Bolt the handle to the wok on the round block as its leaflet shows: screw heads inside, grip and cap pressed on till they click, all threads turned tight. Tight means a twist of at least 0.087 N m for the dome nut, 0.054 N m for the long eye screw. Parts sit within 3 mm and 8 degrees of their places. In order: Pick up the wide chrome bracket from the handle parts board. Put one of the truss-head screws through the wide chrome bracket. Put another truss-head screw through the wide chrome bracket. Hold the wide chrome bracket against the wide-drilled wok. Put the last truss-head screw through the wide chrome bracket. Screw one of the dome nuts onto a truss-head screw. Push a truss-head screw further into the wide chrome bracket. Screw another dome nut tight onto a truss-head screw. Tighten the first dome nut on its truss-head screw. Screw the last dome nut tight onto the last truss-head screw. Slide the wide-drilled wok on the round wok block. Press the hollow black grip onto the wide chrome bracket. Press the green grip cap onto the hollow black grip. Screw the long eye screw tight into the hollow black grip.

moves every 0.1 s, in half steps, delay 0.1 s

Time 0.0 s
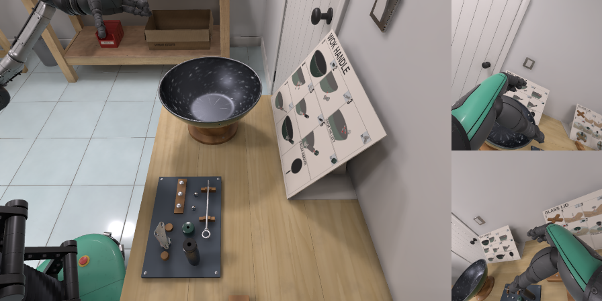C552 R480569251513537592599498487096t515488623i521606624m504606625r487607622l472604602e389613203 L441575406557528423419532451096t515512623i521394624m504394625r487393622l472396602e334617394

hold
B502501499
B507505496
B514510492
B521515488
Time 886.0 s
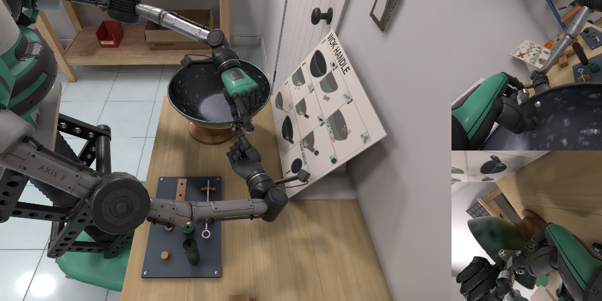C552 R508636373457447573495582557001t516535624i516558625m507544570r490540563l479539557e453607306 L510627372518587455468549581040t514487625i514410626m506455563r490457556l478458551e425587458

Rt500498500i500504501m500500502r500500502l500500502
Rm500500502
Rt500501500i500499499m500500502r500500502
Rr500500501
Rt500501500
Rt500501500
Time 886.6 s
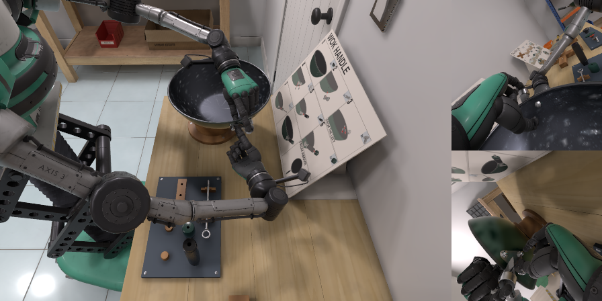C552 R508636373457447573495582557007t515532624i515564625m507544574r490540566l479539560e454607306 L509627372518587455468549581040t514487625i514410626m506455563r490457556l478458551e425587458

hold
R499500498
R499500498500502500500
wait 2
R500498500
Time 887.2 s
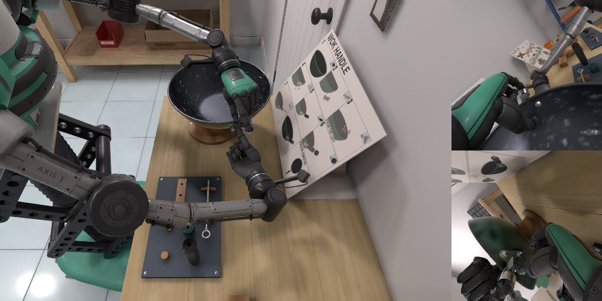C552 R508636373458447574496582557007t515532624i515564625m507544574r490540566l479539560e453607305 L509627371518587455468549581040t514487625i514410626m506455563r490457556l478458551e425587458

hold
hold
hold
hold
hold
hold
hold
Rt500501500
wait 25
R500500500501500497500
R505498502505506487500
R508498503508512476500
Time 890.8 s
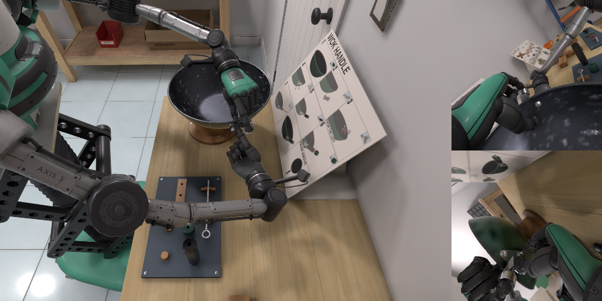C552 R508636373457447574497582557006t515533624i515564625m507544574r490540566l479539560e453607305 L509627371518587455468549581040t515487625i514410626m506455563r490457556l478458551e425587458

R507498501509516469500
R506498499509516469500
R506498499509516469500
R504500500511516468500
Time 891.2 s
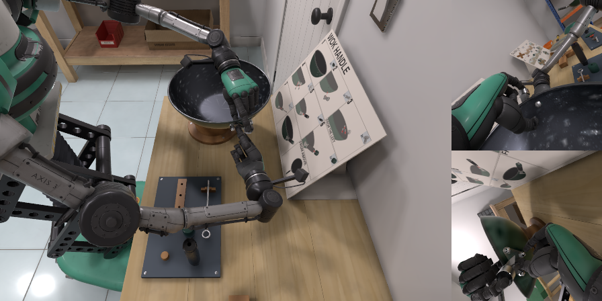C552 R509636373454452575520576562006t515533624i515564625m507544574r490540566l479539560e450610302 L509627371518587455468549581040t515487625i514410626m506455563r490457556l478458551e425587458

R503498501511516468500
R503498501510514471500
R502500499504510480500
R500500500501504493500
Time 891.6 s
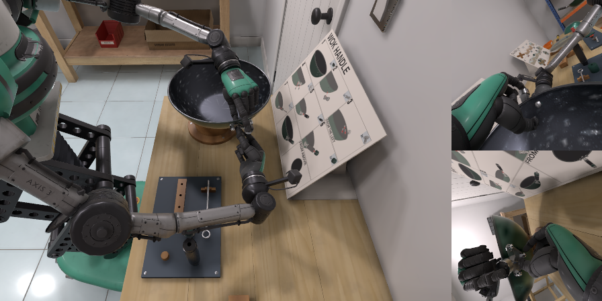C552 R510636373452457576543564563006t515533624i515564625m507544574r490540566l479539560e445613299 L509627371518587455468549581040t515487625i514410626m506455563r490457556l478458551e425587458

R500500500
hold
hold
hold
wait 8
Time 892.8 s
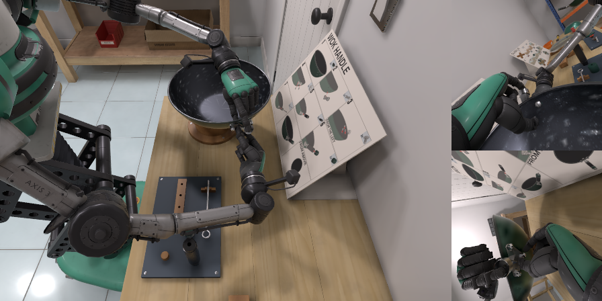C552 R510636373452457577544564563006t515533624i515564625m507544574r490540566l479539560e445613299 L509627371518587455468549581040t515487625i515410626m506455563r490457556l478458551e425587458

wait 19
Rt500501500
Rt500504500i500498500
R501500502
Rt500504500i500498500
Rt500499500i500498500
Ri500498500
Ri500498501
Ri501497500
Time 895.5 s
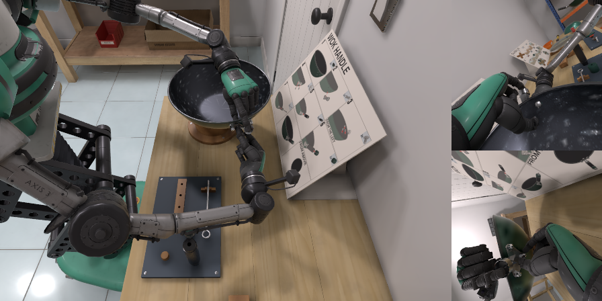C552 R510636373452457577544564563003t515534624i515561626m507544574r490540566l479539560e445613299 L509627371518587455468549581040t515487625i515410626m506455563r490457556l478458551e425587458

Ri501496500
Ri501495500
Ri500496500
Rt500504499i500496498
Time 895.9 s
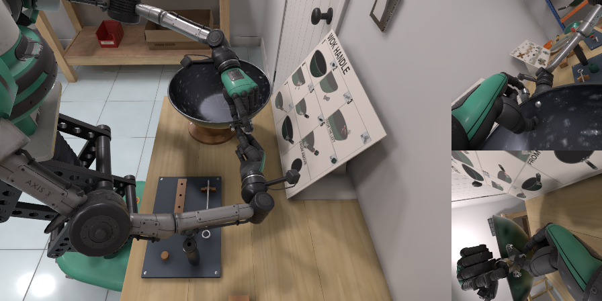C552 R510636373452457577544564563002t515534624i516558626m507544574r490540566l479539560e445613299 L509627371518587455468549581040t515487625i515410626m506455563r490457556l478458551e425587458

Rt501515495i502486493m500500498r500500498l500500498
Rt503525490i505476488m500500497r500500497l501500497
Rt504528488i506472486m500500497
Rm500500497r500500497l501501497
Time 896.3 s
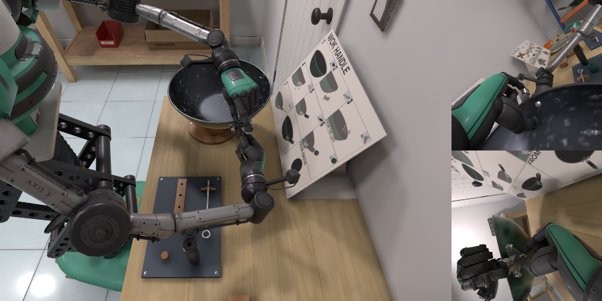C552 R510636374452457576544564563000t515536624i516556625m507544571r490540564l479539558e445613299 L509627371518587455468549581040t515487625i515410626m506455563r490457556l478458551e425587458

Rm500500497r500500497
Rm500500497l500500498
Rm500500497r500500497l500500498
hold
